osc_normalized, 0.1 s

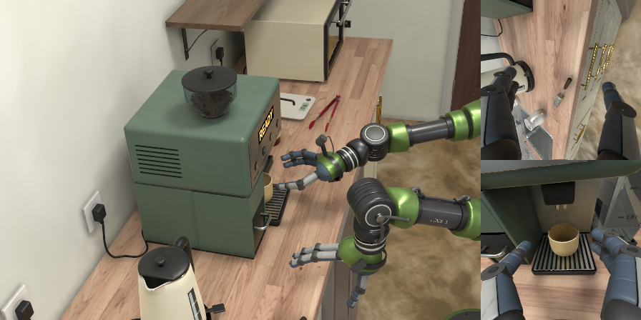R 656 68 112, 95 14 -26, 15 -99 0, 92, tips 0 -55 145, 12 54 147, -12 54 147. L 475 399 100, 63 0 -78, -78 0 -63, 126, tips 0 75 145, 12 -74 147, -12 -74 147. Camera 250 1361 1077, 31 -77 -56, -94 -33 -7

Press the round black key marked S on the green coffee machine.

[-0.030, 0.008, 0.075, -0.011, 0.004, -0.017, -0.47, 0.000, 0.000, 0.000, 0.000, 0.000, 0.000, 0.000, 0.000, 0.000, 0.000, 0.000, 0.000, 0.000, 0.000, 0.000, -1.00, 0.000, 0.000, 0.000, 0.000, 0.000, 0.000, 0.000, 0.000, 0.000]
